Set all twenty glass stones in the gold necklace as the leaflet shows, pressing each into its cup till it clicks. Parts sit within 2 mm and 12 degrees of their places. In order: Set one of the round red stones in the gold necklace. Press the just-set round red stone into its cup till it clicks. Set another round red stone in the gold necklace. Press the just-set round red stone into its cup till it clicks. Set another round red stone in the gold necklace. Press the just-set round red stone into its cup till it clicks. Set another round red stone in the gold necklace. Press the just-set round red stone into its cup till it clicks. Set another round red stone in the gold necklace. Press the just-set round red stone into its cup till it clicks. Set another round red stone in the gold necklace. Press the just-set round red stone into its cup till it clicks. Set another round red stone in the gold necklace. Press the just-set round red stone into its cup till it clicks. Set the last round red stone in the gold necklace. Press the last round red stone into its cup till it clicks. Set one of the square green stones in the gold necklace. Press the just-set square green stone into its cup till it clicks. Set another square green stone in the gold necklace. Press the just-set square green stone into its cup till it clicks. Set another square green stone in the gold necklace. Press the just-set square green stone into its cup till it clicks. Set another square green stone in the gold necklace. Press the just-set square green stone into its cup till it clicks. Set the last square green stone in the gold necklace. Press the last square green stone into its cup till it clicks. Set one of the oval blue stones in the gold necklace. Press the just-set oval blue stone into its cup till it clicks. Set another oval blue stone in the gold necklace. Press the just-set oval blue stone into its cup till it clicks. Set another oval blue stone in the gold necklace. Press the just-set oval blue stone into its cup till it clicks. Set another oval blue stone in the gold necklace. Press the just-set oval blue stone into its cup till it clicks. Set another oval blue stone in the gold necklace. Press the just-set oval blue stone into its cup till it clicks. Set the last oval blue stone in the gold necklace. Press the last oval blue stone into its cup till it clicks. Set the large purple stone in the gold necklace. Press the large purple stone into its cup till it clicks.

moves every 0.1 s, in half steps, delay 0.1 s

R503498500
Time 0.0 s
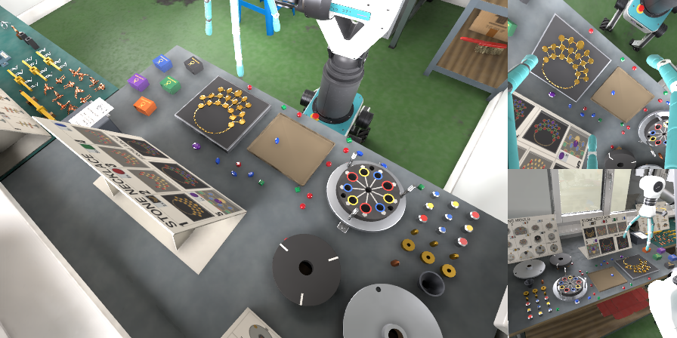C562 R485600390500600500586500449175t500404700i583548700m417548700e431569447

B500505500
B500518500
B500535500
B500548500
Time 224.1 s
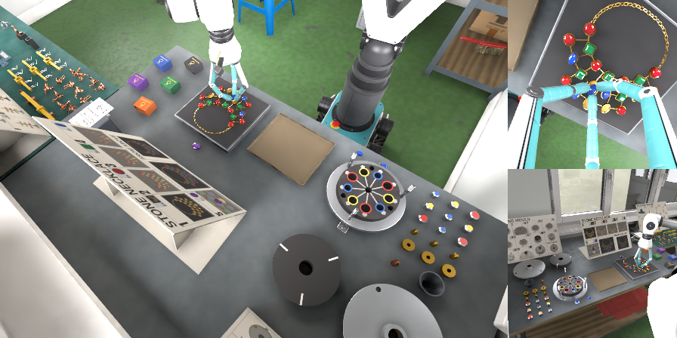C562 R473651396500600500420500560012t500489700i512506700m490506700e453584483

R504498502500498500500
hold
hold
R501508502498502501500
R500518500
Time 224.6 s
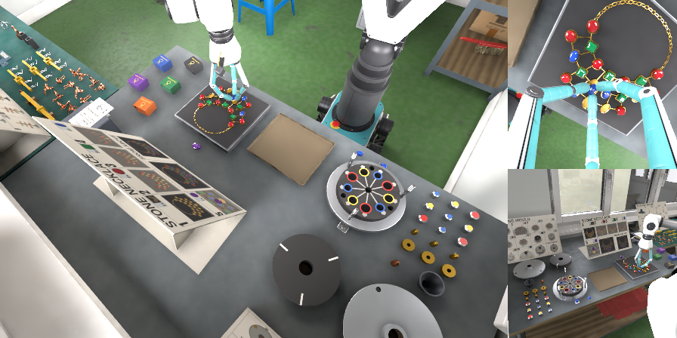C562 R473652397501600500418500558011t500489700i512506700m490506700e453584483

R501524502500504503500
R500522500
hold
R503506500500500500500
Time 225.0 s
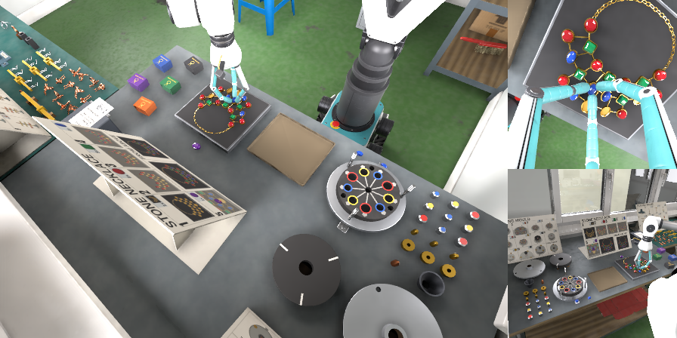C562 R473655397500600500419500559011t500489700i512506700m490506700e453584484

R503500500
hold
Ri496498498m504497498
hold
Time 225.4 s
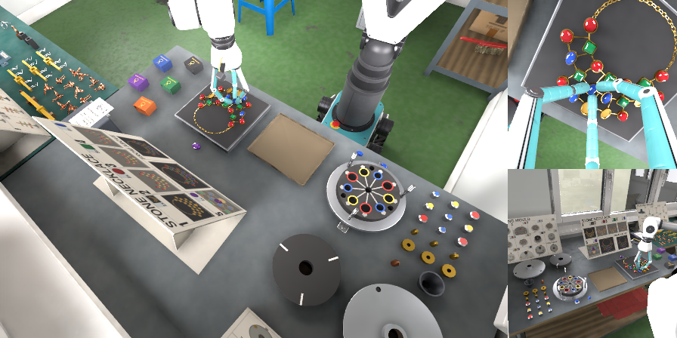C562 R473656397500600500419500559011t500489700i512506700m490506700e453585484

Rt500503499i497498499m503498499
Rt500501500i499499500m501499500
Rt500499500i501500500m499500500
Rt500499500m499501500
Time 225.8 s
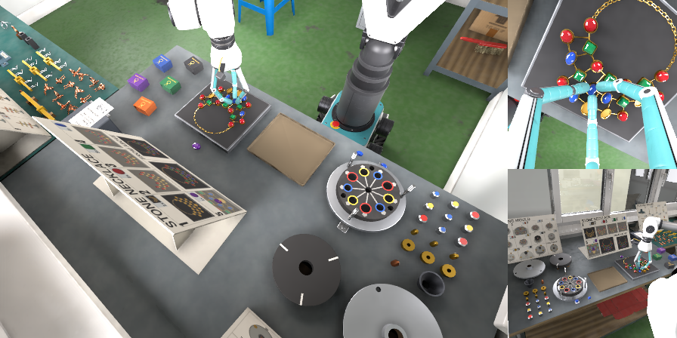C562 R473656397500600500419500559012t500488700i512507700m490506700e453585484

Rt500498500i502501500m498501500
Rt500498500i502501500m498501500
hold
hold
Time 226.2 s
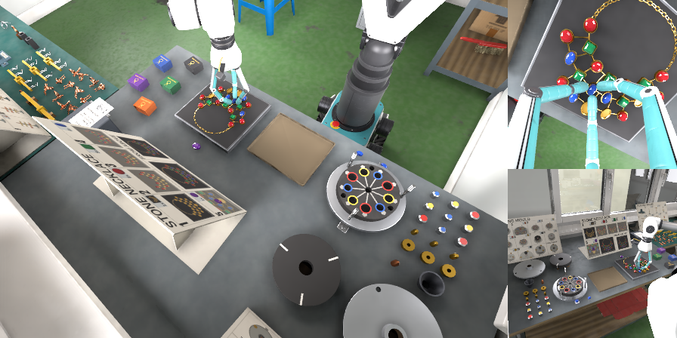C562 R473656397500600500419500559016t500486700i513507699m487507700e453585484

R503494500i502501501
R503484498
R503474498i503502501
R503474498i501501500m499501500
Ri498499500
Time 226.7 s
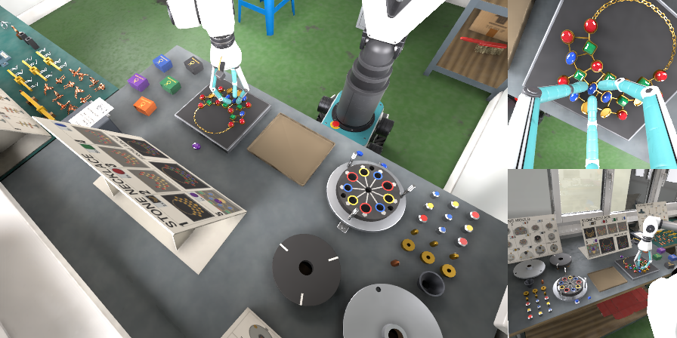C562 R473655397500600500419500559018t500485700i515508700m487507700e453584483

Rm500500499
hold
hold
R502498499t500504499i496498499m502499500
Rt500506499i494497499m504498500
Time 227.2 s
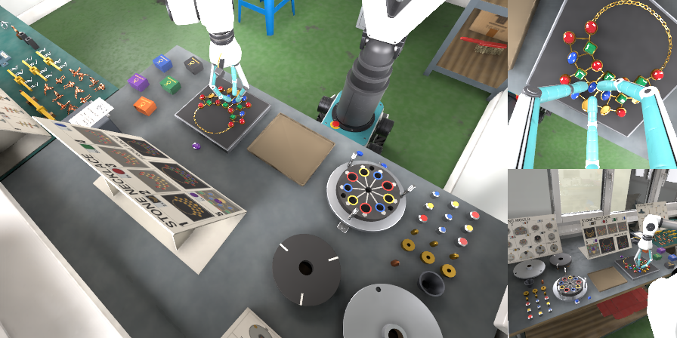C562 R473653397500600500419500559017t500485700i513507700m487507699e453584483

R502500499t500505500
R503502500t500504500i496498500m504498500
R503506500t500504500i496498500m504498500
R503512500t500505500m504498500
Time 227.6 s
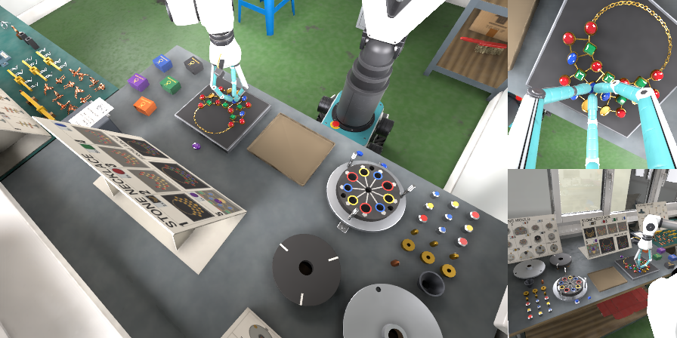C562 R473653396500600500419500559005t500492699i507504699m491505699e453584483

R503510500t500504500i496498500m504498500
Rt500504500m500499500
R503504500t500507497i491494496m509494496
hold
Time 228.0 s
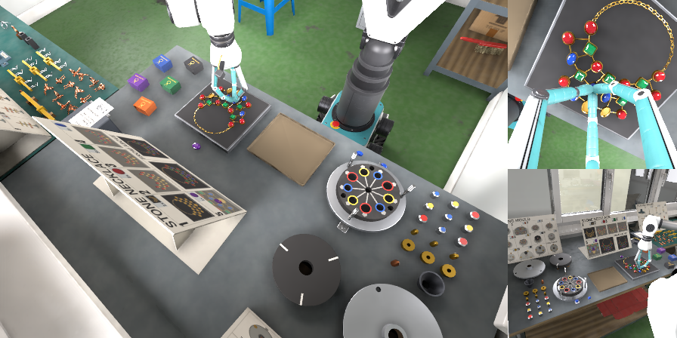C562 R473654396500600500419500559000t500495700i506504700m493504700e453584483

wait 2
R512496496500510500500t500505498m508495497e499494496
R522490489500520500500t500498499i498498498m502499498
R542484479500532500500t500485501i510505500m491505500
R559480469500540500500t500477501i518510500m482510501
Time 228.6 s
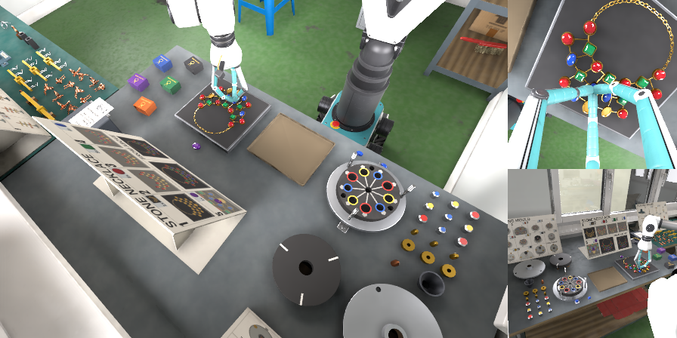C562 R473654396500600500422500562000t500495699i505504699m494504699e453584482

R574480462500548500500t500481501i518510501m483510501
R582482456500550500500
R587486456500552500500
R588488454500552500500
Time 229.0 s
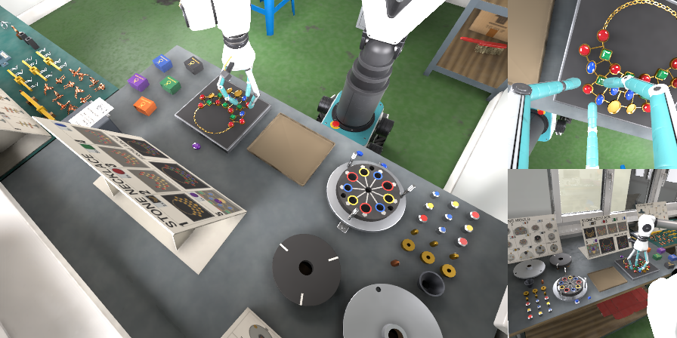C562 R483651391500600500438500579042t500472700i524513699m476514699e451583473

R590490453500552500500e494490412
R590492453500552500500
R591494452499552498500
R590494453499552498500
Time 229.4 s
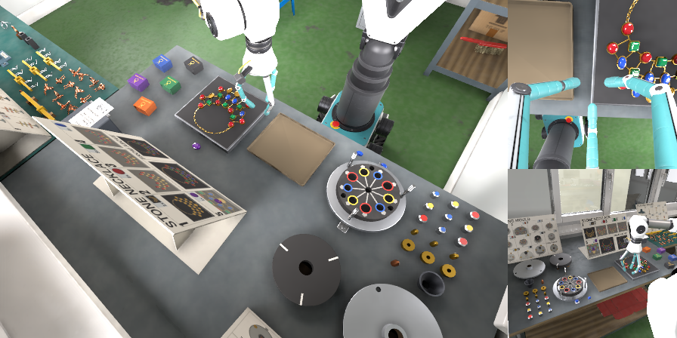C562 R497650383500600500462500593044t500472700i524514699m476514699e450581458

R590496453499552498500
R590496453500552500500
R591498452500554500500
R591498452500554500500e526492398
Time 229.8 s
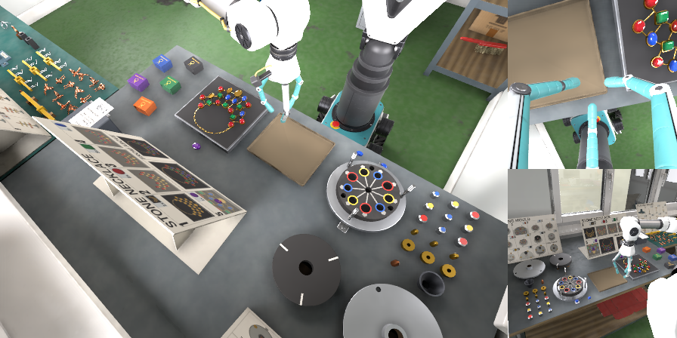C562 R510650376500600500490500599044t500472700i524514699m476514699e451581442

R591498452500552500500e529490401
R590500453500552500500
R589502452500552500500
R589502452498552501500
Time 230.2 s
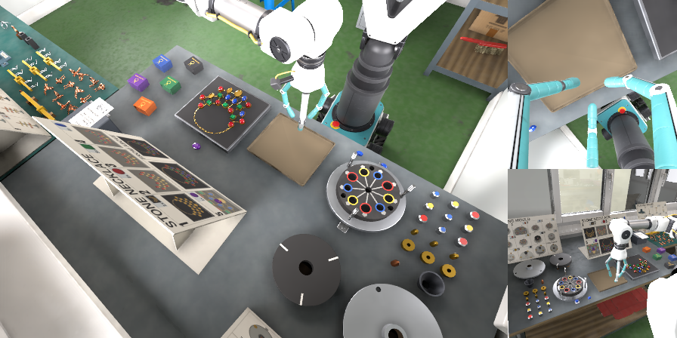C562 R524650368500600500518500598044t500472700i524514699m476514699e456579424

R590502453498552501500
R590504453497552500500
R590506453499552498500
R590508453499552498500
